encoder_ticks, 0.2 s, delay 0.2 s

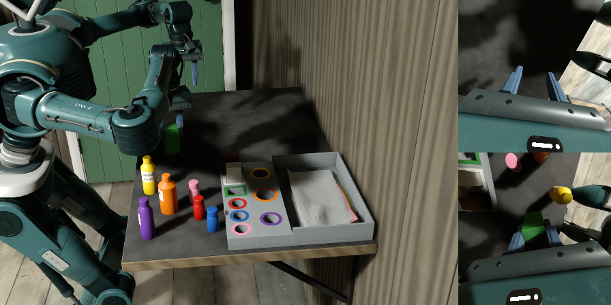R joints 89 39 -81 121 94 -98 -22, 360 -118 964, -1 0 -100, -97 -25 1, 38. L joints 92 38 -77 111 -83 103 -14, 407 128 1005, 0 0 -100, -100 -4 0, 49. Torso joints 356. Base. Camera 405 -1355 1608, 7 86 -50, 99 -10 -3
3062,2494,1131,3430,3123,932,1801,38,3095,2478,1173,3310,1099,3215,1894,49,356,0,0,2048

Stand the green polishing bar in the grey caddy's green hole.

3060,2552,1124,3331,3107,933,1705,33,3093,2479,1171,3311,1097,3213,1894,49,357,0,0,2048
